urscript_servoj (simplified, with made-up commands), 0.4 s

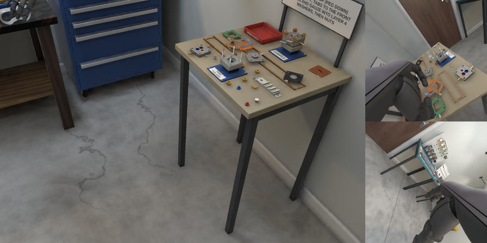R joints -17 26 135 159 94 -157, 337 -368 261, -13 -48 -87, 90 -42 10, 96, tips 15 -12 123, 26 105 124, 5 106 125, -16 106 122, -40 102 103. L joints -38 61 122 20 -41 45, 360 431 242, 0 0 -100, -100 0 0, 12, tips 16 -28 109, 23 -65 109, 5 -44 75, -11 -40 66, -27 -37 60. Torso joints 705. Base. Camera 1632 -468 797, -65 38 -66, 48 87 3
right: servoj([-0.2990, 0.4555, 2.3539, 2.7728, 1.6378, -2.7323])
right: rq_move(0)
right: set_thumb([0.015, -0.012, 0.123])
right: set_index([0.026, 0.105, 0.124])
right: set_middle([0.005, 0.106, 0.125])
right: set_ring([-0.016, 0.106, 0.122])
right: set_little([-0.040, 0.102, 0.103])
left: servoj([-0.6682, 1.0723, 2.1360, 0.3452, -0.7197, 0.7940])
left: rq_move(224)
left: set_thumb([0.016, -0.028, 0.109])
left: set_index([0.023, -0.065, 0.109])
left: set_middle([0.005, -0.044, 0.075])
left: set_ring([-0.011, -0.040, 0.066])
left: set_little([-0.027, -0.037, 0.060])
set_torso([0.705])
set_base([0.000, 0.000, 0.0000])

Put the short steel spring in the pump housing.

right: servoj([-0.2952, 0.4545, 2.3519, 2.7732, 1.6380, -2.7341])
left: servoj([-0.6624, 1.0687, 2.1357, 0.3500, -0.7236, 0.7869])
left: set_index([0.022, -0.065, 0.109])
left: set_ring([-0.011, -0.040, 0.067])
left: set_little([-0.027, -0.038, 0.060])
set_base([0.056, -0.010, 0.0424])
